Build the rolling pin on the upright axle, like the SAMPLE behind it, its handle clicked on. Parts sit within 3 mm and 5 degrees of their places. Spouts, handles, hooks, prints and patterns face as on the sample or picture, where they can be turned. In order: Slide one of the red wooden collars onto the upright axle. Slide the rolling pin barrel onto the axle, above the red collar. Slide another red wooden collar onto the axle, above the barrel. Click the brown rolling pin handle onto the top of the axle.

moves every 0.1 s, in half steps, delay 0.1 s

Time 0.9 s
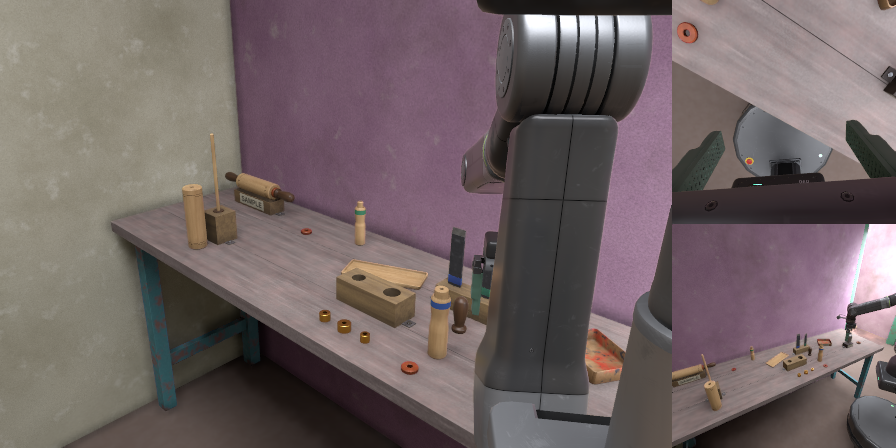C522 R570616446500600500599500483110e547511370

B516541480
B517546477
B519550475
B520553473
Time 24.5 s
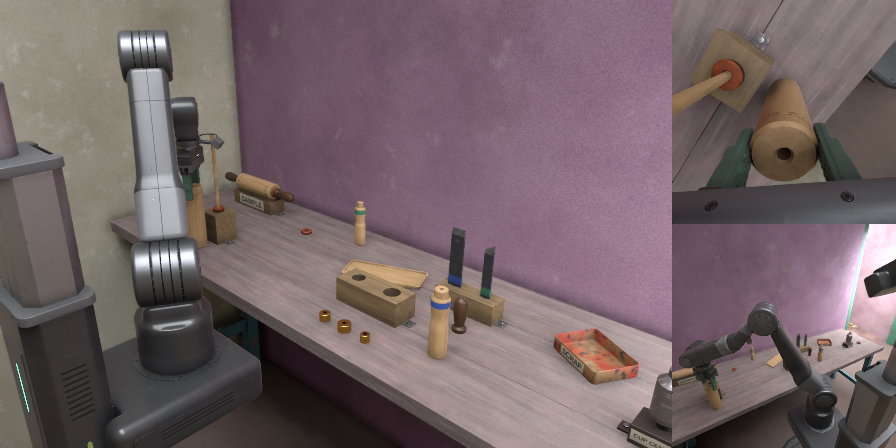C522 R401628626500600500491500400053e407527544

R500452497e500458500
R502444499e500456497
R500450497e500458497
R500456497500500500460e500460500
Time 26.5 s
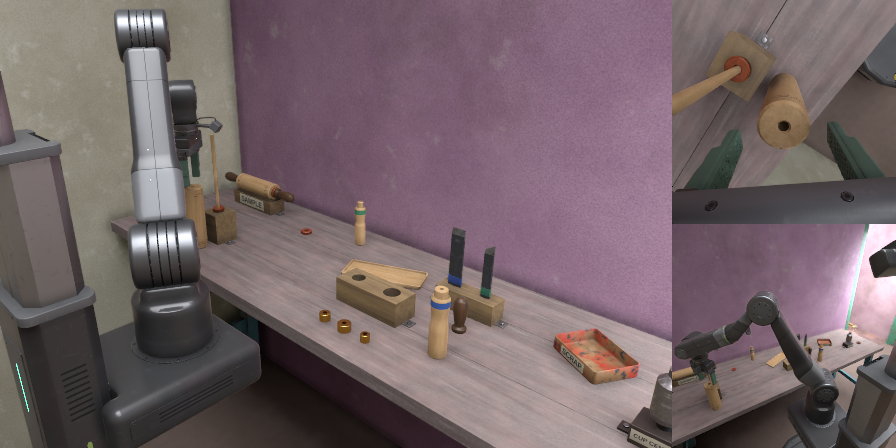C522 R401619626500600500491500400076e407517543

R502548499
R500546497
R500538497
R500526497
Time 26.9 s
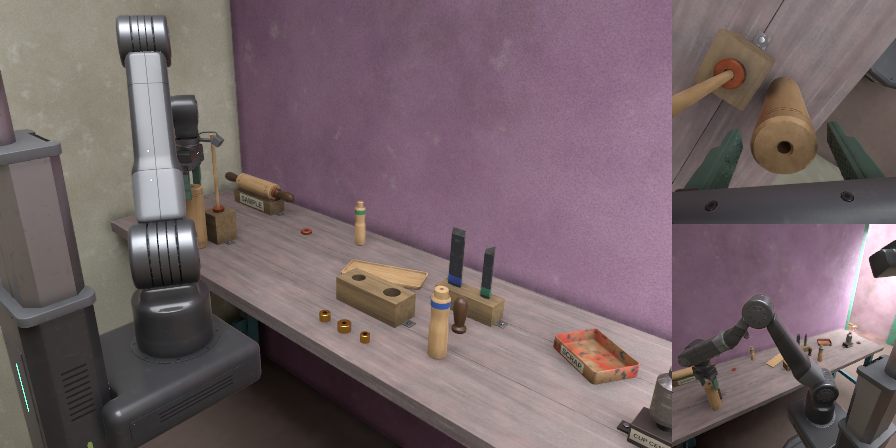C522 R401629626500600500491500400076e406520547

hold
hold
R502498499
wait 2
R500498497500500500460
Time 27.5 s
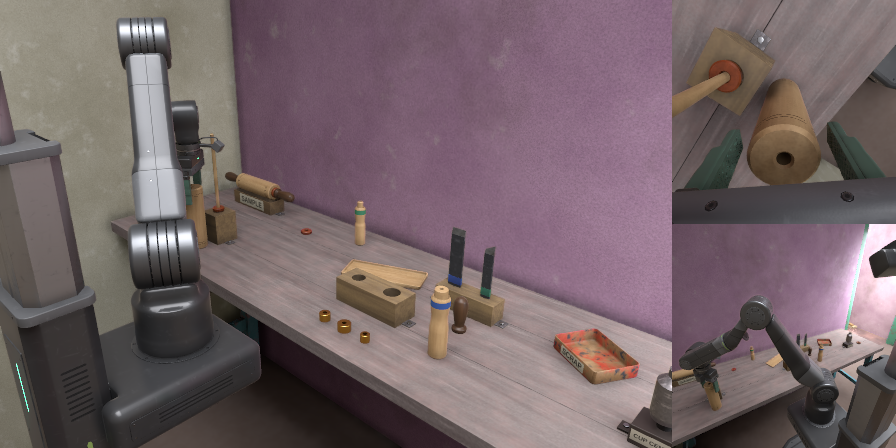C522 R401631626500600500491500400076e406521549

R500498497500500500460
R500498497500500500460
R502498499500500500460
R502498499500500500460
R502498499500500500490
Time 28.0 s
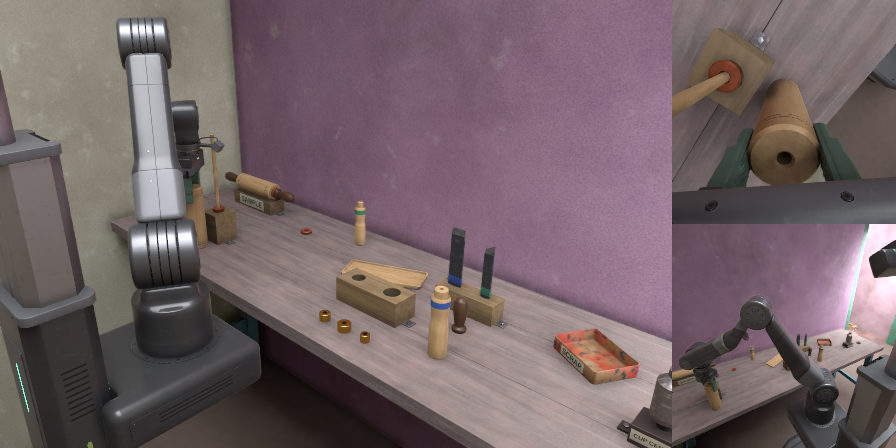C522 R401631626500600500491500400052e406521549

R500498497502500499490
R500498497502500499490
hold
hold
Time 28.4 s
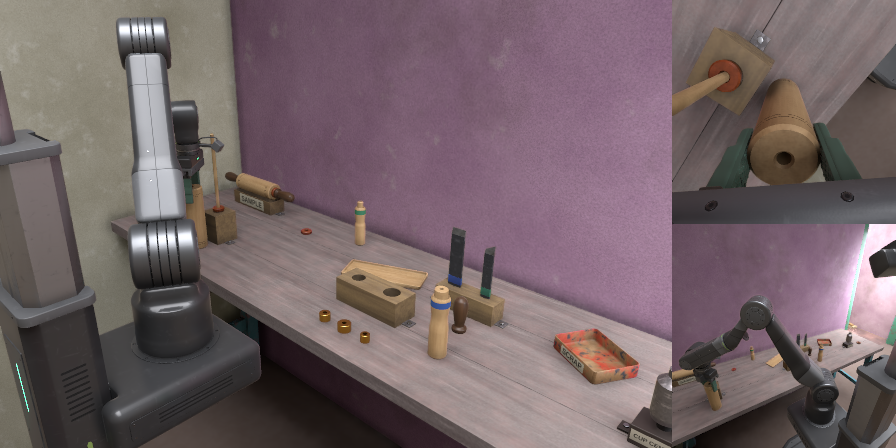C522 R401631626500600500491500400052e406521549

R502498499500500500500
hold
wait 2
R502494499
R502482499e498484501
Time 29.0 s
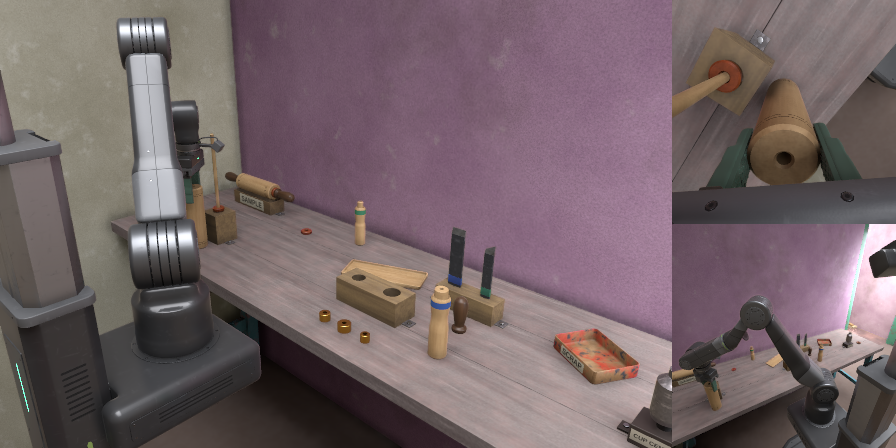C522 R401631626500600500491500400052e406521549

R500466497e498466501
R500452497e500456500
R499444498e502454496
R499444498e502456496
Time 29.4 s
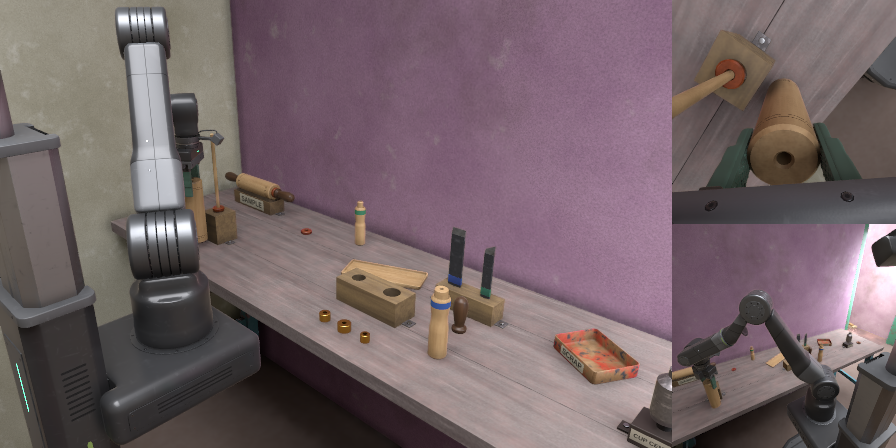C522 R401625626500600500491500400052e406515549

R500452497e500458497
R500458497e500460500
R502458499e500460500
R502458499e498460501
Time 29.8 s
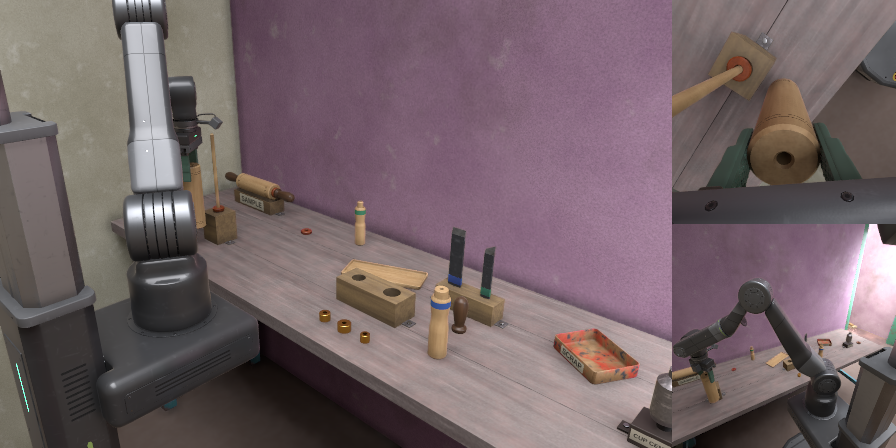C522 R401615626500600500491500400052e406506548

R500454497e500458500
R500456497e500458500
R500456497e500458500
R500460497e500460503
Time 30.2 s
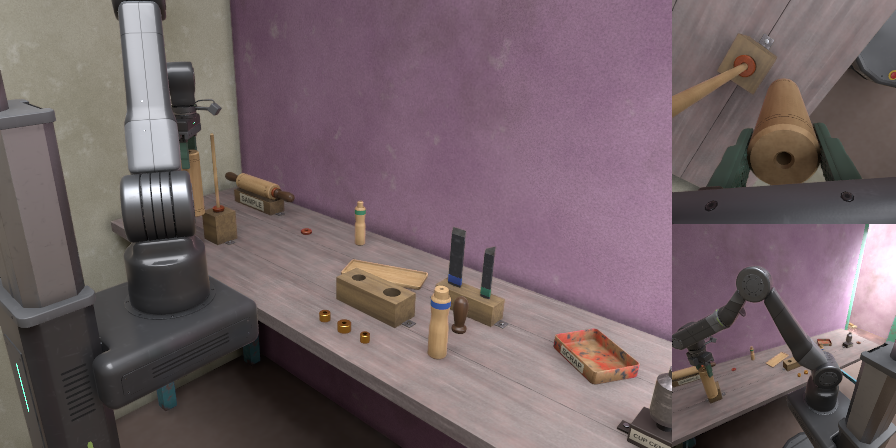C522 R401606626500600500491500400052e406497548

R500470497e498466507
R500486497
hold
hold
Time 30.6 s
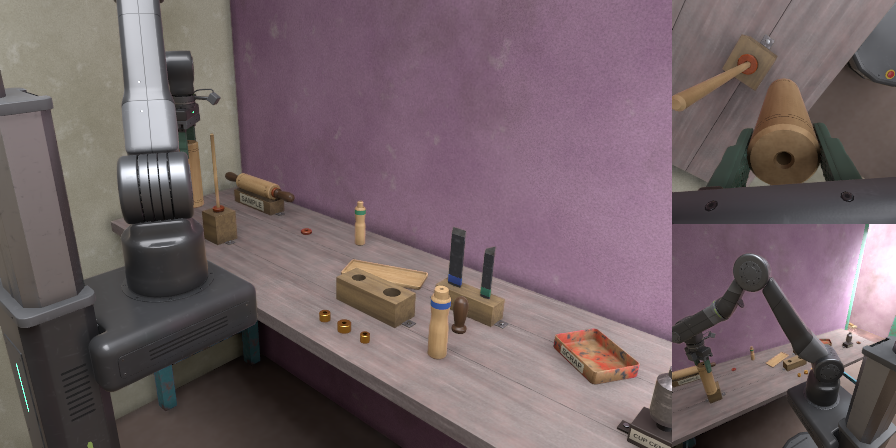C522 R401600626500600500491500400052e406490549

hold
hold
R502468499
R503438497
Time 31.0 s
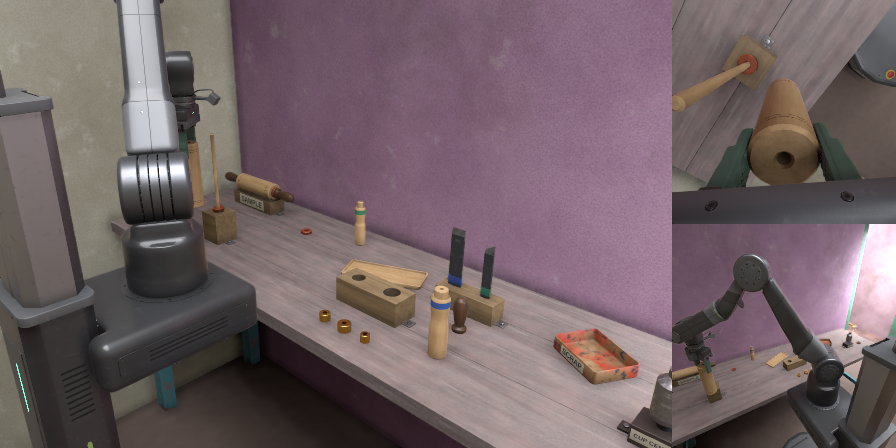C522 R401600626500600500491500400052e406490549

R506410498
R508396501
R513388502
R517386501
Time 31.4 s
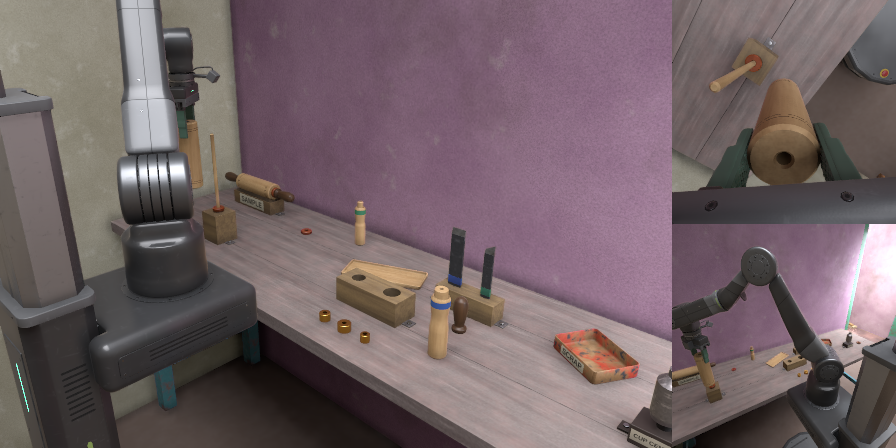C522 R402583626500600500491500400052e408485542

R520386501
R525390505
R539402508
R552418511
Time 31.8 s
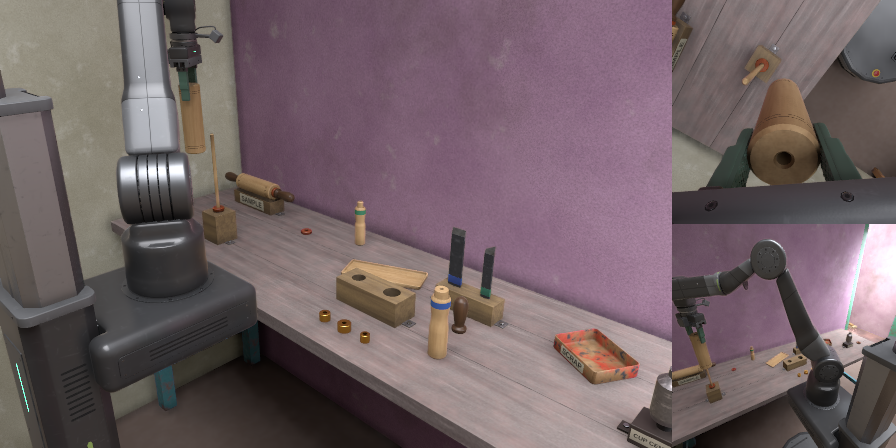C522 R406559627500600500491500400052e411482537

R552448511
R543476507
R524492503
hold
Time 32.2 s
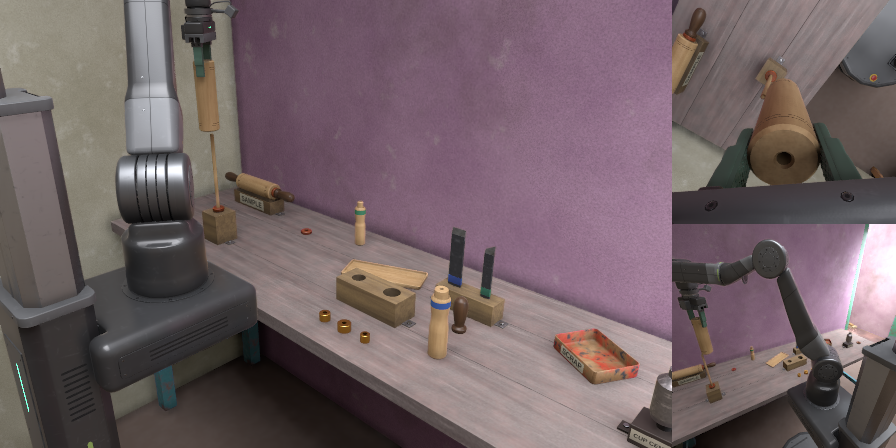C522 R417547630500600500491500400052e415482537

hold
hold
R493498522
R486504544
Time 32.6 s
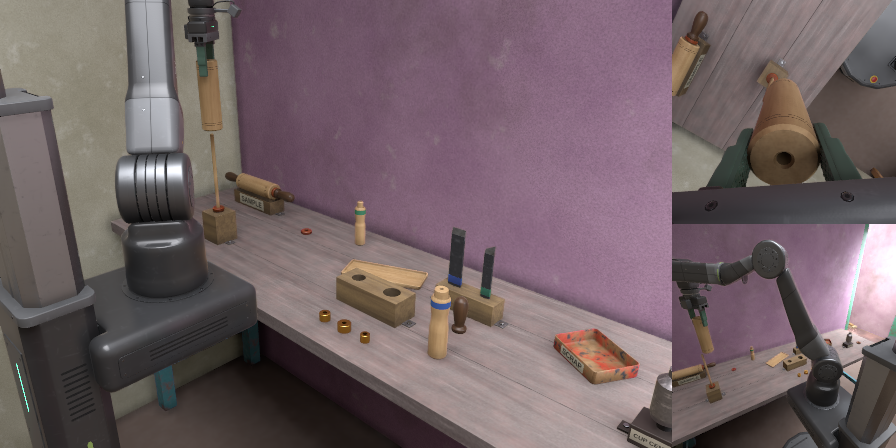C522 R418547630500600500491500400052e415482538

R484518543
R490524525
R497520508
R500520500
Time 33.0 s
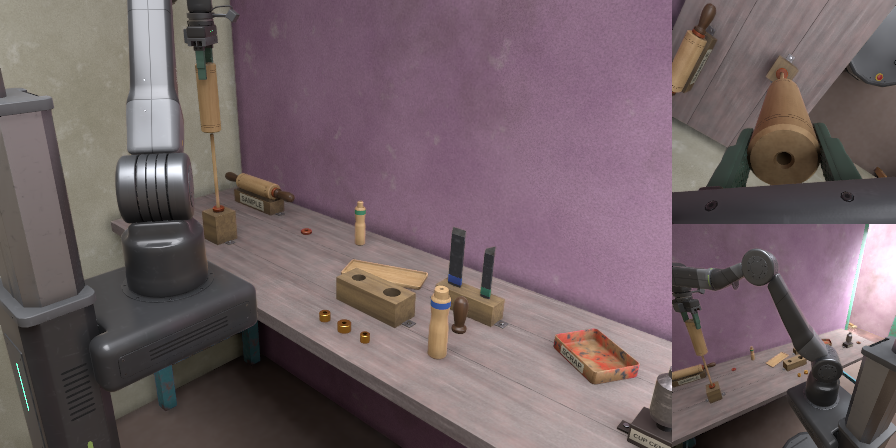C522 R415551639500600500491500400052e414487546

R500524497
R500534497
R500554497
R500574497
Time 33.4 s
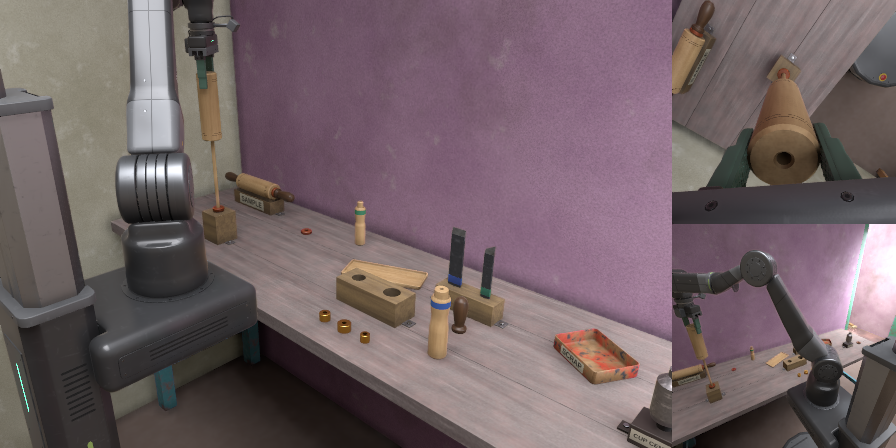C522 R415558639500600500491500400052e413488547

R500584497
R499586496
R500588494
R502588496
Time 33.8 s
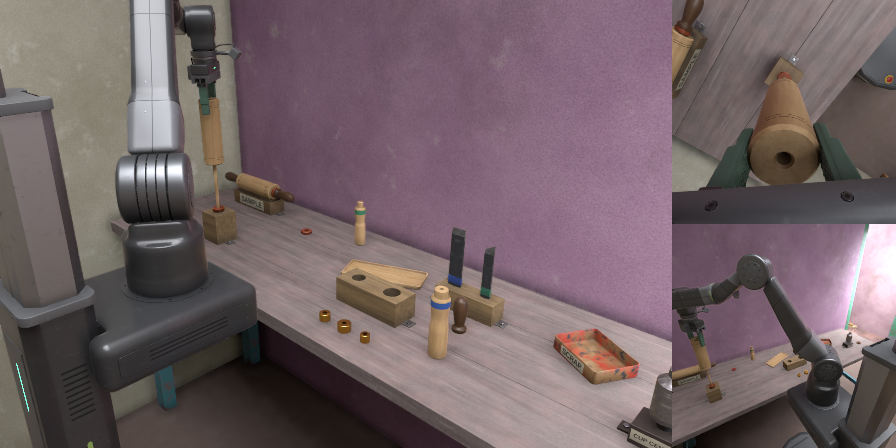C522 R415576639500600500491500400052e413490550

R500588497
R500582497
R499570496
R500554497
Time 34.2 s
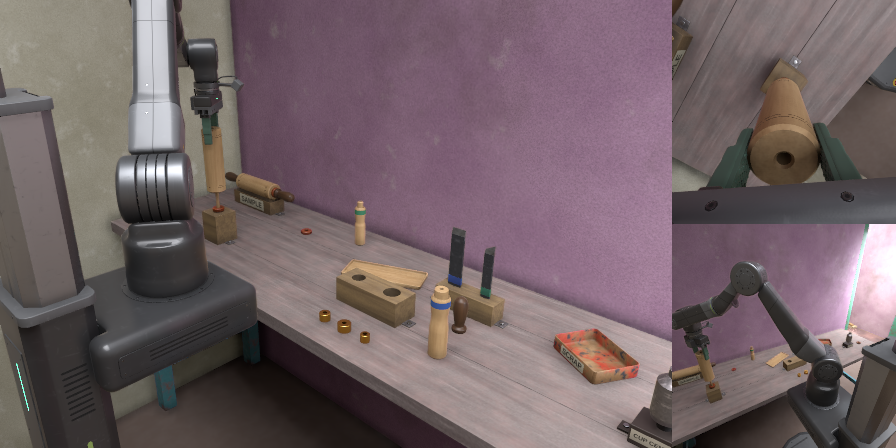C522 R415594639500600500491500400052e412495556

R500538497
R500524497
R499510496
hold
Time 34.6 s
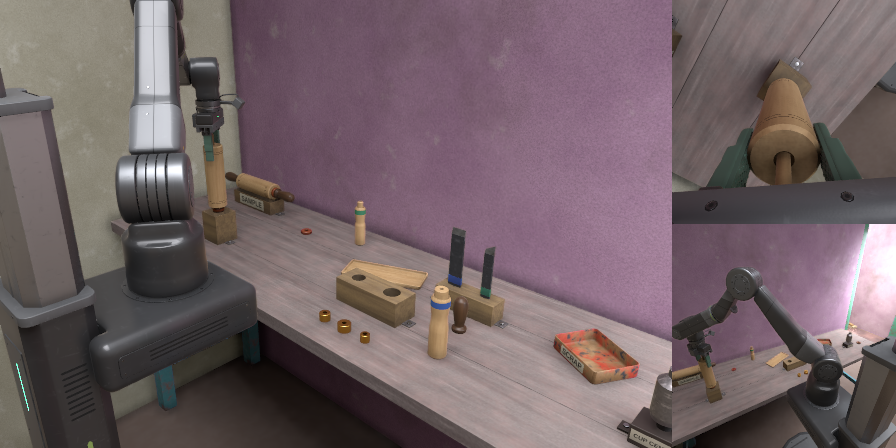C522 R415606639500600500491500400052e411499560

hold
hold
R500498497501500502524
hold
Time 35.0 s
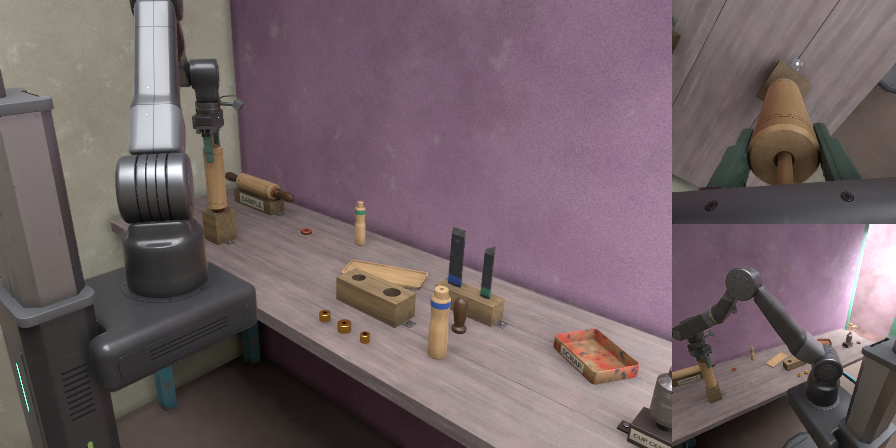C522 R415606639500600500491500400052e411499560

hold
R502498499500500500500
hold
R500498497
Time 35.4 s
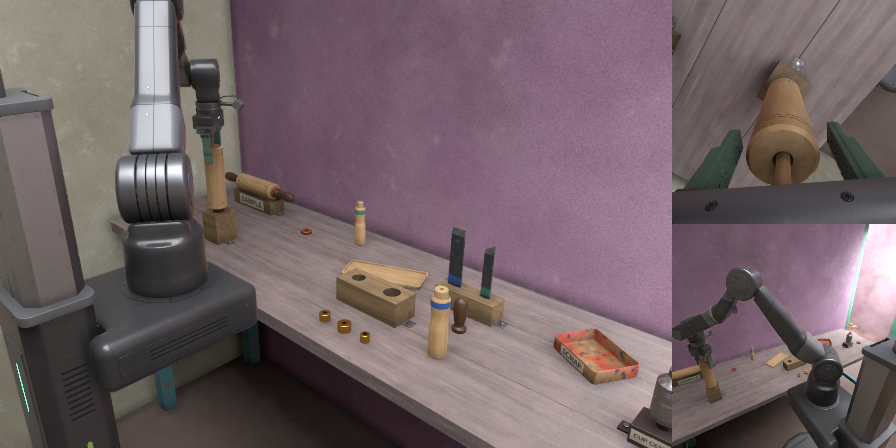C522 R415606639500600500491500400076e411499560

hold
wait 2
R527494495
R557492493
R584498493
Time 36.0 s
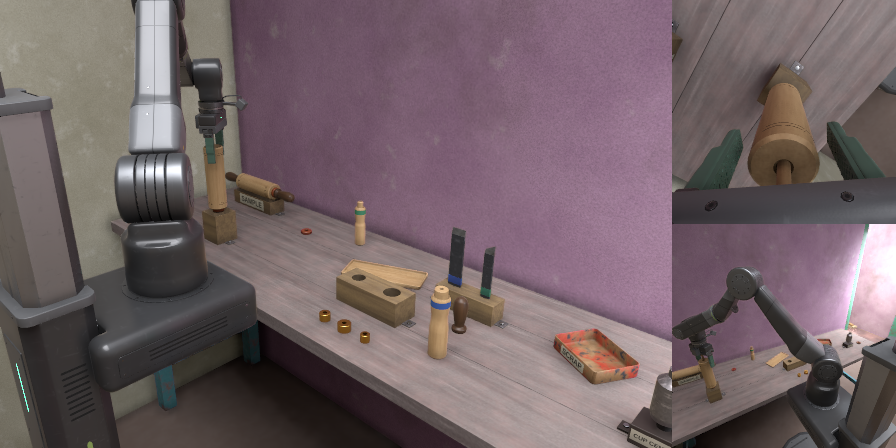C522 R419606639500600500491500400076e412498560

R598512497
R599536504
R591556511
R584568512
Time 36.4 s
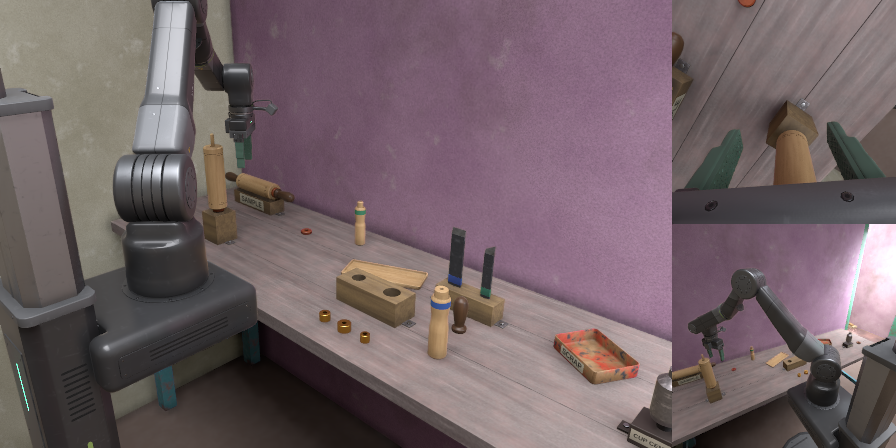C522 R439611639500600500491500400076e422500562

R580572513500500500492
R578574514
R578576514
R577578513
